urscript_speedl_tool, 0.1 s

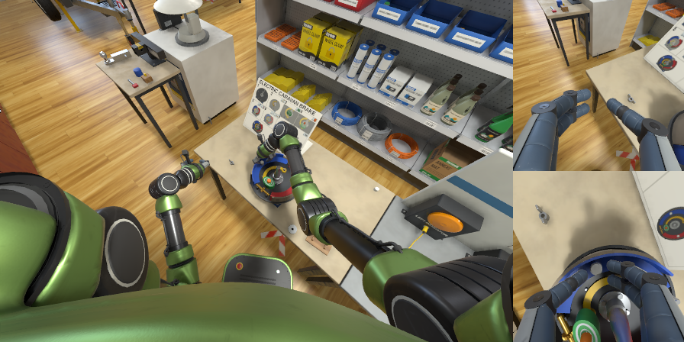R 34 785 512, -9 97 21, 88 -3 48, 26, tips 0 -24 145, 12 20 146, -12 20 146. L -259 681 430, -17 65 74, 98 0 22, 23, tips 0 20 146, 12 -19 147, -12 -20 147. Base. Camera 1708, 0 87 50, 100 0 0

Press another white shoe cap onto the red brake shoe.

speedl(in_tool([-0.122, 0.208, -0.108, -0.13, -0.02, 0.53]), a=5) # right
rq_move(182) # right
set_thumb([0.000, 0.010, 0.000]) # right
set_index([0.000, 0.000, 0.000]) # right
set_middle([0.000, 0.000, 0.000]) # right
speedl(in_tool([0.000, 0.000, 0.000, 0.00, 0.00, 0.00]), a=5) # left
rq_move(209) # left
set_thumb([0.000, 0.000, 0.000]) # left
set_index([0.000, 0.000, 0.000]) # left
set_middle([0.000, 0.000, 0.000]) # left
set_base([0.000, 0.000, 0.00])
